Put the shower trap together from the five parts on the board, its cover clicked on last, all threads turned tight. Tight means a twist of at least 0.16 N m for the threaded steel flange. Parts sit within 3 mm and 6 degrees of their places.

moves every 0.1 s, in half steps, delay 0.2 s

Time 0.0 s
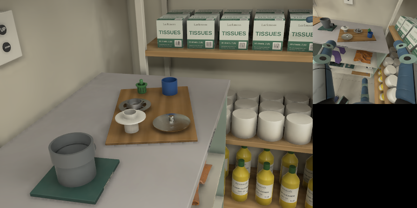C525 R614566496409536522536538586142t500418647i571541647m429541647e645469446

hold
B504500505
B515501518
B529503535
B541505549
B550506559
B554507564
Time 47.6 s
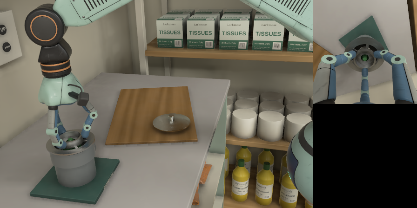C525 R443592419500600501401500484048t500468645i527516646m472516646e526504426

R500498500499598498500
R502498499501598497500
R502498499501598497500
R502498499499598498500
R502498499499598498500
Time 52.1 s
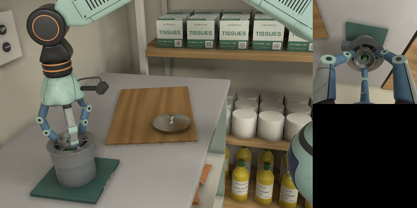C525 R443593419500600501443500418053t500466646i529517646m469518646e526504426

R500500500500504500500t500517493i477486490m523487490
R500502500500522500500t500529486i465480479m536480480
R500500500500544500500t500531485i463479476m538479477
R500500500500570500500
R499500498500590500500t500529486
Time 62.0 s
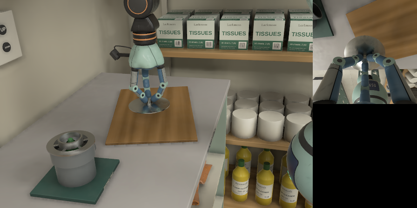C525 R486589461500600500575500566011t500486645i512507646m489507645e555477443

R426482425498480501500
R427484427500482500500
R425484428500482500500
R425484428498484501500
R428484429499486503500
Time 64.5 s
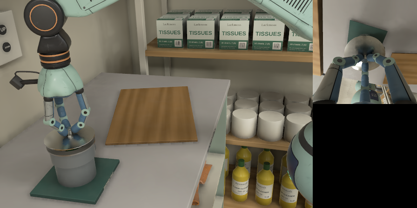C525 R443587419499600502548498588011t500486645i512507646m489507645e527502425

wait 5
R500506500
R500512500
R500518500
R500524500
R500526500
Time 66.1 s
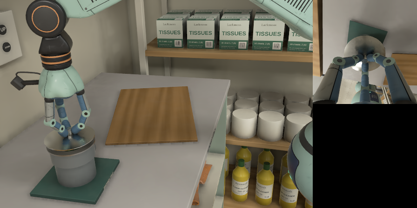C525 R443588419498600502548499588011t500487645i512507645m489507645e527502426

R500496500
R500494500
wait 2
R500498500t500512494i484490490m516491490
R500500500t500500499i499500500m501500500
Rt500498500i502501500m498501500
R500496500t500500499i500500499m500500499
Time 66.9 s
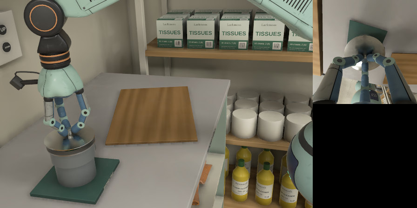C525 R443588419499600502548498588011t500486645i512507646m489507645e527502426

R500478500500500504500t500499499i501501499m499501499
R500460500498500510500t500497500i503502500m497502500
R498458501496500526500t500484501i515508501m486508501
R496466502496500541500m486508501
R503472503493500549500t500488501m489506501
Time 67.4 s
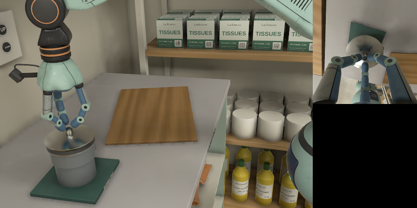C525 R443583419495600502548501588017t500483645i514509646m486509645e530499426

R512478503493500553500
R527476506493500553500m497501500
R540470507492498552500
R549468507493500549500m499500500
R551468506492500543500
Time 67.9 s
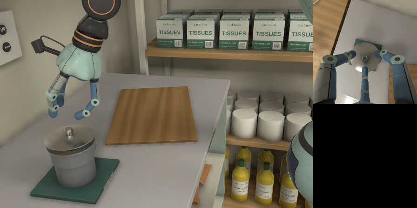C525 R444575419452588496541526587049t500467646i528516647m472516647e550479429

R540476502494500531500
R527484501497500519500
R515492500498500510500
R509496500500500504500
hold
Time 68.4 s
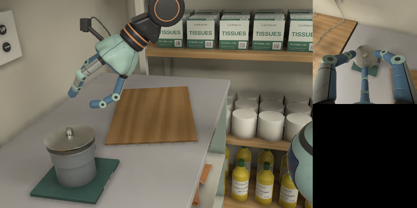C525 R454567420426566492529543586050t500467647i528516647m471516646e567470432

hold
R499500498500500500500
hold
hold
hold
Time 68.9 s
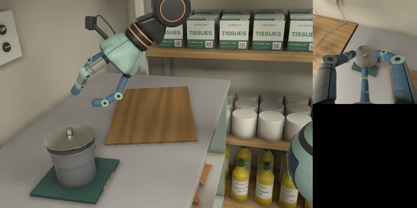C525 R456566420424565491528544586050t500467647i528516647m471516646e569469432

hold
hold
hold
hold
hold
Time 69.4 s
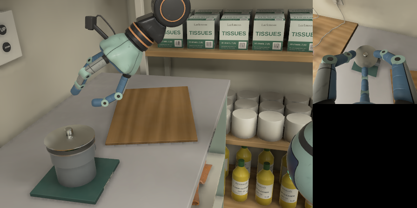C525 R456566420424565491528544586050t500467647i528516647m471516646e569469432

hold
hold
hold
hold
hold
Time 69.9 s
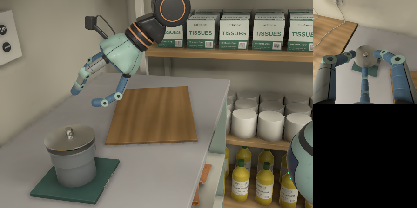C525 R456566420424565491528544586050t500467647i528516647m471516646e569469432

done
